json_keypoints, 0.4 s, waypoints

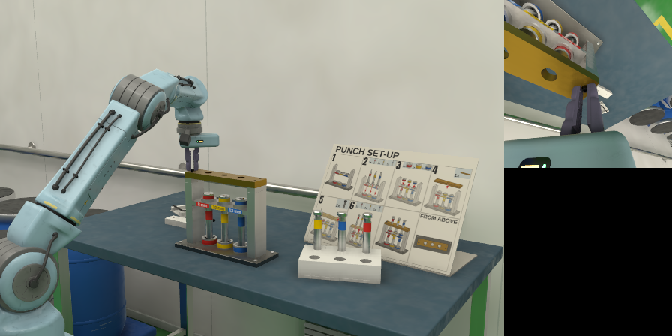R 646 107 226, 0 0 -100, -73 69 0, 8. Base. Camera -463 -901 497, 80 58 -18, 59 -81 0
{"arm": {"points": [645.8, 107.4, 346.0, 656.6, 97.7, 226.0, 636.0, 117.1, 225.9]}, "base": [0.0, 0.0, 0.000]}

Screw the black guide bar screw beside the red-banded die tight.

{"arm": {"points": [649.2, 109.0, 344.8, 649.4, 98.9, 224.8, 650.1, 118.9, 224.8]}, "base": [0.1, 0.0, 0.000]}
